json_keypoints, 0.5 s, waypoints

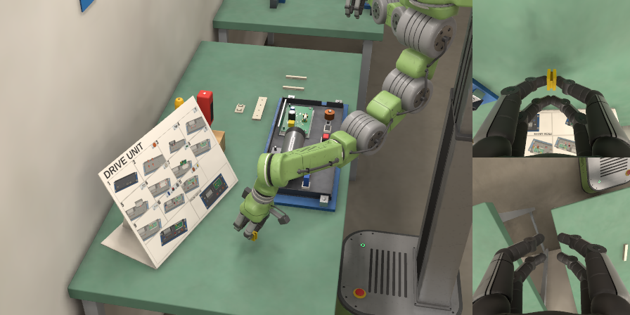R 279 -632 169, 0 0 -100, 24 97 0, 19, tips 18 -18 146, 18 18 147, -18 17 147, -18 -17 146. L 487 537 57, 29 -13 -95, 41 91 0, 7, tips 19 11 145, 18 -11 146, -18 -5 145, -18 4 145. Base. Camera 247 1752 1246, 17 -78 -61, -98 -20 -2
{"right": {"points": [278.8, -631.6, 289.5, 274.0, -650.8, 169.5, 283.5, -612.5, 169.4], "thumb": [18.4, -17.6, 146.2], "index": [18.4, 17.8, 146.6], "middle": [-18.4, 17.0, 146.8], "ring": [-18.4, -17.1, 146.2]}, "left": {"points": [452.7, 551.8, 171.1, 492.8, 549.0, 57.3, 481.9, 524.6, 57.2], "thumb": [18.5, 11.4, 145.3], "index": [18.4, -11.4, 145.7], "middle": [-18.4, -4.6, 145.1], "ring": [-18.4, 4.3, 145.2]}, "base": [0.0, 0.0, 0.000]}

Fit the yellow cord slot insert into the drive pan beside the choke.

{"right": {"points": [278.6, -632.3, 288.4, 273.8, -651.4, 168.4, 283.3, -613.0, 168.4], "thumb": [18.3, -17.7, 146.2], "index": [18.4, 17.9, 146.5], "middle": [-18.4, 16.6, 146.7], "ring": [-18.4, -16.7, 146.0]}, "left": {"points": [464.0, 457.5, 208.8, 501.7, 444.2, 95.2, 489.4, 428.4, 94.7], "thumb": [18.5, -20.9, 124.1], "index": [18.4, 34.2, 110.3], "middle": [-18.4, 36.9, 109.7], "ring": [-18.4, -37.3, 108.8]}, "base": [-0.3, 0.1, 0.000]}
